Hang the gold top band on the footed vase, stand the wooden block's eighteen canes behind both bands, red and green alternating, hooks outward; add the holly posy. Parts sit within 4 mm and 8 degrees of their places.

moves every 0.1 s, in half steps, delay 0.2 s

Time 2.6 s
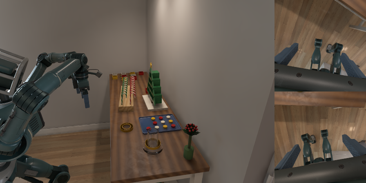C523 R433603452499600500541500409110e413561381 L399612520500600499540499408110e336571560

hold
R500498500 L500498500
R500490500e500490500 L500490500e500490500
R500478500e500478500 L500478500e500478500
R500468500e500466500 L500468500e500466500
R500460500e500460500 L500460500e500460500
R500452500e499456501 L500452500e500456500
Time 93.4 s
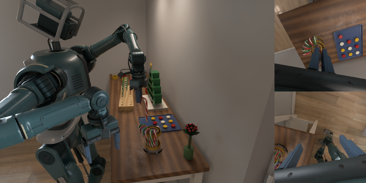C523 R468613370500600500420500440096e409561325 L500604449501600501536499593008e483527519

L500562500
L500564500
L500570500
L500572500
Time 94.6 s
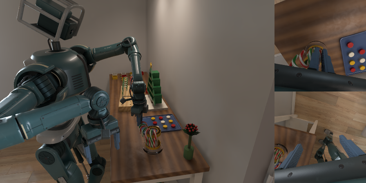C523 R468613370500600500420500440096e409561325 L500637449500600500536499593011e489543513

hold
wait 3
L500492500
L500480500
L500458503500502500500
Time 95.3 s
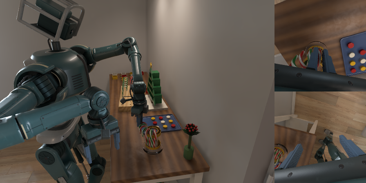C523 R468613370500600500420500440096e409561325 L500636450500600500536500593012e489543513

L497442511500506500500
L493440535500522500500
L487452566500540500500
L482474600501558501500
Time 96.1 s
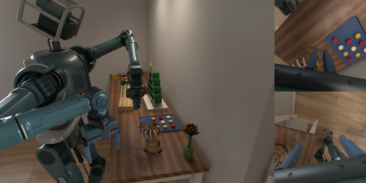C523 R468613370500600500420500440096e409561325 L496623477500600500579500561015e482534543

L475504636501582501503e424534633
L473504637500582503500e407556633
L475504639500582503500e390566625
L475504639501582501500e378566605
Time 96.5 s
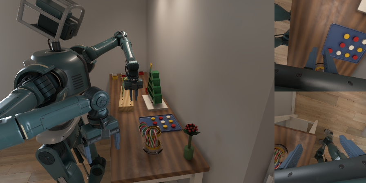C523 R468613370500600500420500440096e409561325 L491623505499600499600501506018e466541571

L475504639501582501500e369566586
L475502639500582503500
L476502640500582503504
L475504641501582501500
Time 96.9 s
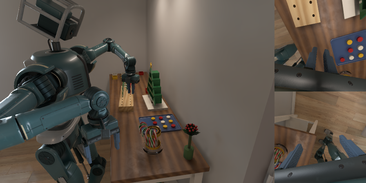C523 R468613370500600500420500440096e409562325 L486623533498600499586501450018e439555590

L475504641501582501500
L475504641501580504500
L476504637501578504500
L480510619500568503500
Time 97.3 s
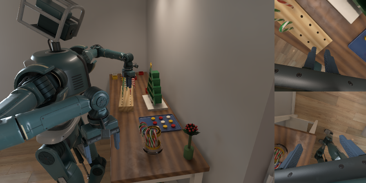C523 R468613370500600500420500440096e409561325 L481624562498600499544500410022e414567595

L485516595500554503503
L492518559501534501500
L496516530501516501500
hold
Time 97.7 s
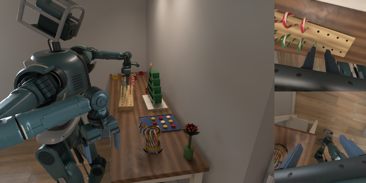C523 R468613370500600500420500440096e409561325 L477627581497600500506500400025e405570594

hold
hold
L500506500
L500514500
L501526501499500499500e499506499
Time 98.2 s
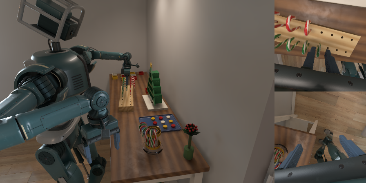C523 R468613370500600500420500440096e409561325 L477628582496600500504500400025e405570594

L501536501
L500540503
L499538501
L500528500e506486503
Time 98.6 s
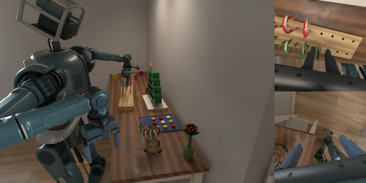C523 R468613370500600500420500440096e409561325 L477634583497600500504500400025e405570594

L500518500500500500483e507492501
L500508500e501494501
hold
hold
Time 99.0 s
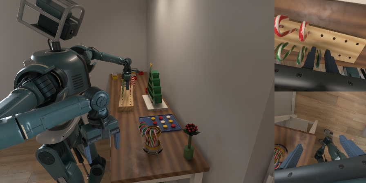C523 R468613370500600500420500440096e409561325 L477639583497600500505500400014e406569594

hold
L500492500
L500478500500500500497
L500454497
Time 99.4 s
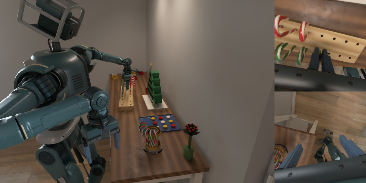C523 R468613370500600500420500440096e409561325 L477639583497600500505500400008e406568594

L500430492
L501408479e501506499
L503396460e507504501
L506392441e528494503
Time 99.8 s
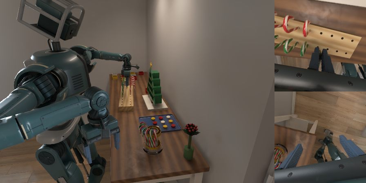C523 R468613370500600500420500440096e409561325 L477625581497600499504500400008e404569594

L506396424
L508404412500492500500
L511418407500482500500
L517442395500462500500
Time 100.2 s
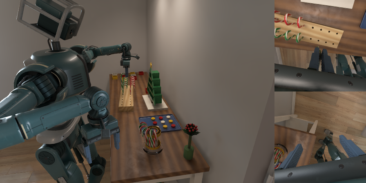C523 R468613370500600500420500440096e409561325 L478604566497600500506500400008e412566595

L525466384500442500500
L530488374501426499500
L534498367501416499500e607436472
L534502367500414497500e613438457
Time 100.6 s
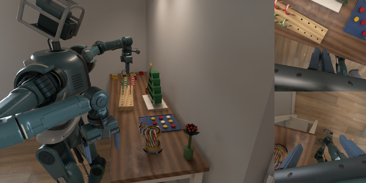C523 R468613370500600500420500440096e409561325 L482595543498600500542501409008e430556593

L535500368500412497500e614438442
L535502366499412499500e613442429
L535502366500412497500e607442415
L535502366499412496500e600450402
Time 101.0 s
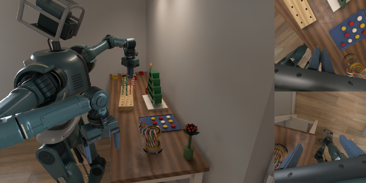C523 R468613370500600500420499440096e409561325 L489595516498600501587502451008e453543581

L535502366499412496500e589454394
L535500366497414497500e579460384
L537500367497414497500e568464378
L537502367497412497500e556470373
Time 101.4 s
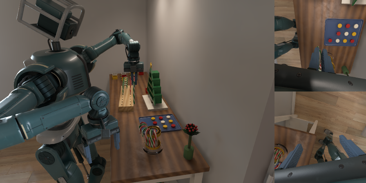C523 R468613370500600500420500440096e409561325 L495595488499600501599501510008e472533559

L535504371500414497500
L530508388500426497500
L524512411497442497500
L517516446497464497500
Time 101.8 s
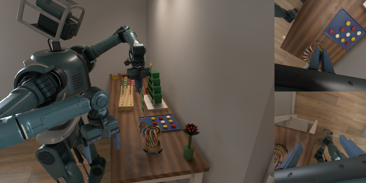C523 R468613370500600500420500440096e409561325 L501595462500600501577499563008e482528533

L510514476499484499500
L504508493499494499500
L503504497
L501502499499500499500
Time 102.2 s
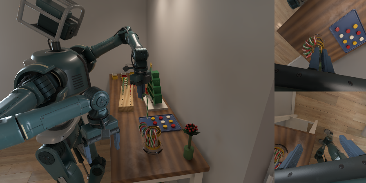C523 R468613370500600500420500440096e409561325 L503598455500600501565499576008e484529526

hold
hold
L501504501
L501512501
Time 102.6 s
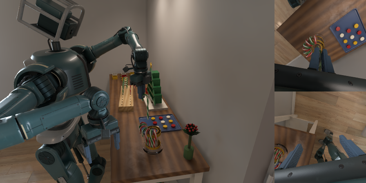C523 R468613370500600500420500440096e409561325 L503598455501600500565500576008e484529526

L501528501
L500542500
L500552500
L500558500
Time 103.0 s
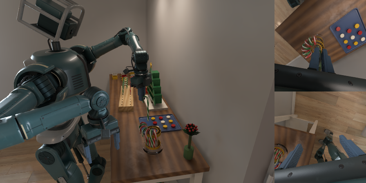C523 R468613370500600500420500440096e409561325 L504603455501600500565500576008e485531526

L499562501
L499564501e510524490
L501568501
L500572500
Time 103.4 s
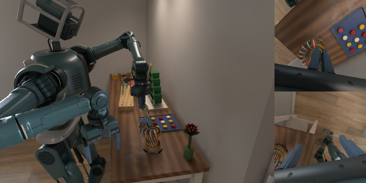C523 R468613370500600500420500440096e409561325 L504616455501600500565499576008e487537525

L500570500
L500566500
L500552500
L500538500
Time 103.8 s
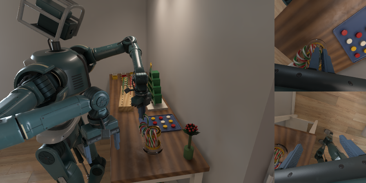C523 R468613370500600500420500440096e409561325 L504631455501600500565499576008e489544522

L500522500
L500514500500500500504
hold
hold
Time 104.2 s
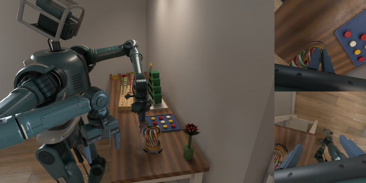C523 R468613370500600500420500440096e409561325 L504637455501600500565499576012e490548521

hold
L500492500
L500482500
L500460503500502500500
L500444508500504500500
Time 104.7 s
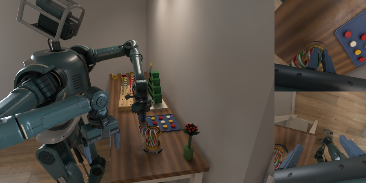C523 R468613370500600500420500440096e409561325 L504636455501600500565499576012e490547521

L496440530500514500500
L494450557501528501503
L492470591500544503500e476478589
L489490616500554503500
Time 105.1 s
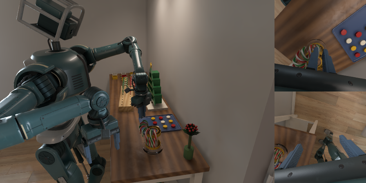C523 R468613370500600500420500440096e409561325 L503625459501600500570499571012e487541529

L487500629500560503500
L489502633501564501500
L489502633501564501500
L486504633501564501503e427514608
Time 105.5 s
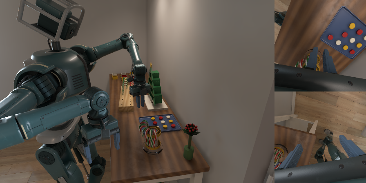C523 R468613370500600500420500440096e409561325 L502622483500600499592500539015e479541554

L487504632501564501500e418514599
L487502632500566503503
L489502633500566503500e403544589
L487504634500564503500e398548576
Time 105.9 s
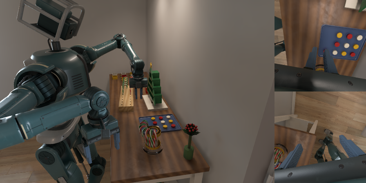C523 R468613370500600500420500440096e409561325 L499623511500600499600500494019e462544575

L487504634501564501500
L489502633501564501503
L489502633501566501500
L489502633500566503500
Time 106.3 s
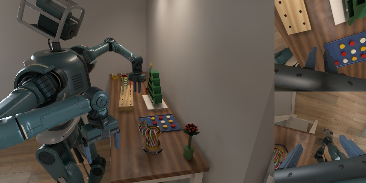C523 R468613370500600500420500440096e409561325 L497624538499600499586501450022e441554590

L490502634500564503500
L490502634500564503503
L489502633499564501500
L490504629499562501500
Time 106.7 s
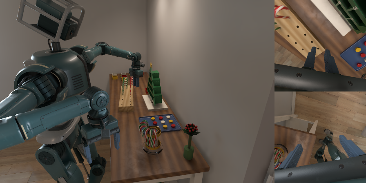C523 R468613370500600500420500440096e409561325 L495624566497600499555501416025e425561594

L492510610501554501500
L494514585501542501500
L499516549500524500500
L500514523500510500500
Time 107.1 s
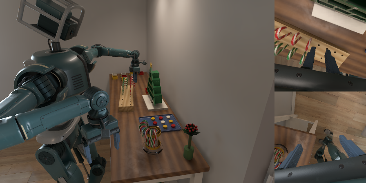C523 R468613370500600500420500440096e409561325 L493626590497600499517500401025e419564595

L501508507
L501502501
hold
hold
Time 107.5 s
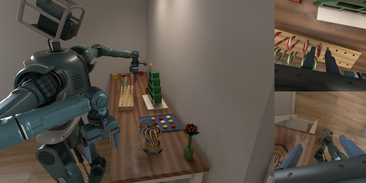C523 R468613370500600500420500440096e409561325 L493628595497600499510500400025e420564595

L500506500
L500514500
L501526499500502500500
L501534499
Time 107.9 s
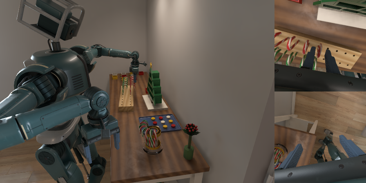C523 R468613370500600500420500440096e409561325 L493629595497600500510500400025e420564595

L501538499499500499500
L500538500
L501528501
L501518501500500500482
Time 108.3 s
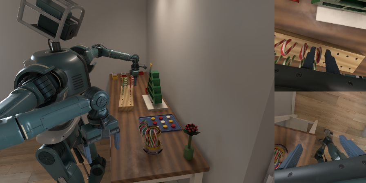C523 R468613370500600500420500440096e409561325 L493637595497600499509499400025e421564594

L500508500
hold
hold
L500498500
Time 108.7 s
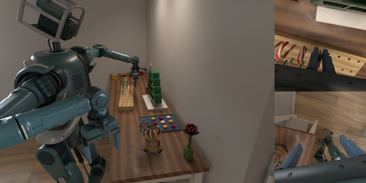C523 R468613370500600500420500440096e409561325 L493639595497600499509499400008e422564594

L500490500
L500478500
L500452497
L501426493
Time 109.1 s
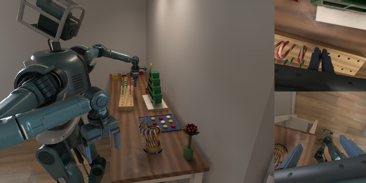C523 R468613370500600500420500440096e409561325 L493637595497600499509499400008e421564594

L503404475
L503392455
L504388436
L506392421500498500500
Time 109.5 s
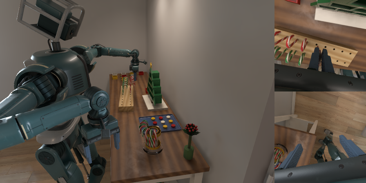C523 R468613370500600500420500440096e409561325 L493619590497600499509499400008e419563595

L508404407500492500500
L510420400500482500500
L514448387500464500500
L517474376501446499500e559464486
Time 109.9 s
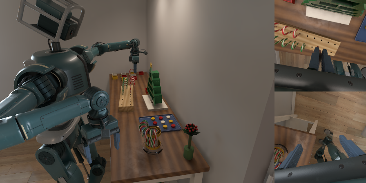C523 R468613370500600500420500440096e409561325 L494598572498600499515500401008e425560594

L518492366501436499500e572460479
L520498361501432499500e579456472
L521504360500430500500e588458463
L521502360499428499500e590454452
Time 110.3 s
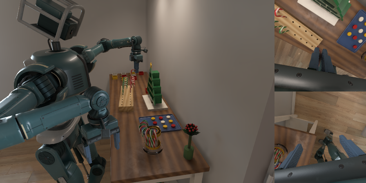C523 R468613370500600500420500440096e409561325 L497595545498600500554501416008e439552590

L521502360499428499500e593454440
L521500360500428497500e593456429
L521502360500430497500e592458416
L521502360499430496500e585462407
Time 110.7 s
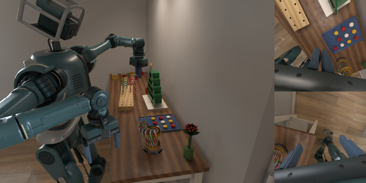C523 R468613370500600500420500440096e409561325 L501595516498600500588502453008e459542577

L521502360497428497500e578464397
L521500360497428497500
L524500360499428499500
L522502364499432499500
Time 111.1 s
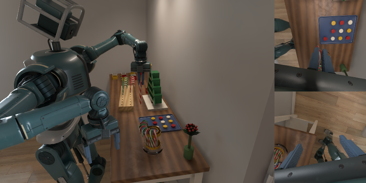C523 R468613370500600500420500440096e409561325 L504595487499600500600501501008e475534556

L518506380497440497500
L515512402499452496500e523490409
L511514441499468499500
L507514473499484499500
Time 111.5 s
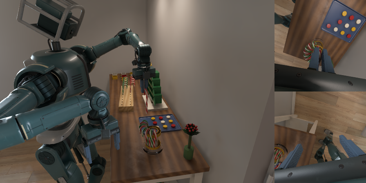C523 R468613370500600500420500440096e409561325 L508596462500600501590500543008e484532533

L504510493
hold
hold
hold
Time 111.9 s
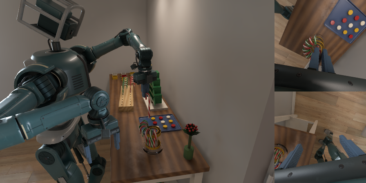C523 R468613370500600500420500440096e409561325 L508598459501600500587499549008e484532529

L501504501
L501512501499500499500
L500528500
L500542500499500499500
L500552500
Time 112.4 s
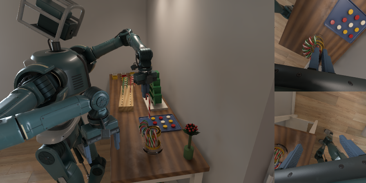C523 R468613370500600500420500440096e409561325 L509600459501600499587499549008e485533530

L500558503
L500562500
L500564500
L500568500
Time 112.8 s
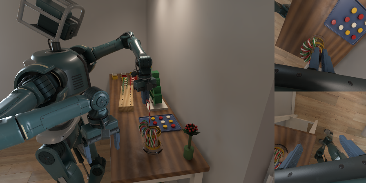C523 R468613370500600500420500440096e409561325 L509611459502600499587499549008e487539529

L500572500
L500572500e508528489
L500566500
L500552500
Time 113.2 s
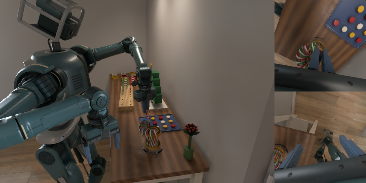C523 R468613370500600500420500440096e409561325 L509626459501600499587499549008e489546527

L499538501
L500522500
L500512500500500500503
L500504500
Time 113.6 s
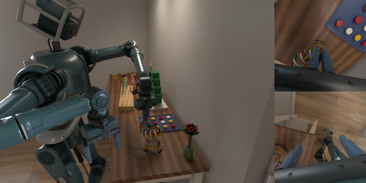C523 R468613370500600500420500440096e409561325 L509636459502600499587499549008e490550526

hold
hold
L500492500
L500482500
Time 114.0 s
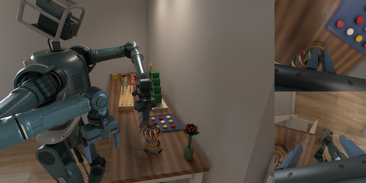C523 R468613370500600500420500440096e409561325 L509637459502600499587499549011e490550526

L501462501
L499446507500504500500
L493440527500512500500
L487448555500522500503
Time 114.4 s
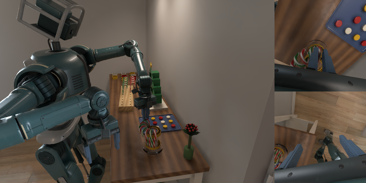C523 R468613370500600500420500440096e409561325 L509630459502600499588499548011e489547528

L479470586501536501500
L473490612501548501500
L469500624500552503500
L468502629500554503500e439502615
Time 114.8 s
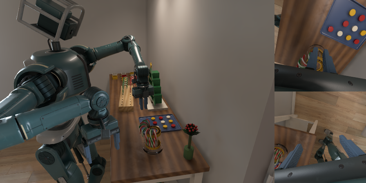C523 R468613370500600500420500440096e409561325 L505622476502600499597499526014e484543545

L468502629503554503500
L466502627503554503504
L468504629501554501500
L468504629501556501504
